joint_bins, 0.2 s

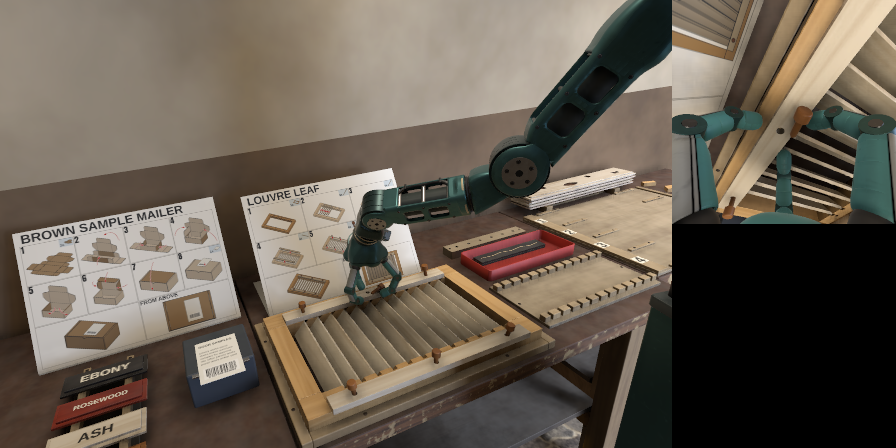R joints -59 27 50 -33 -54 -118, 359 386 843, -4 0 -100, -98 -21 4, 53, tips 0 -35 139, 30 17 139, -30 17 139. Torso joints 824. Base. Camera -435 578 1369, 91 -15 -38, -19 -98 -8

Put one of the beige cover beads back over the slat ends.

128 127 131 129 126 127 97 128 128 128 128 128 128 128 128 128 128 128 128 128
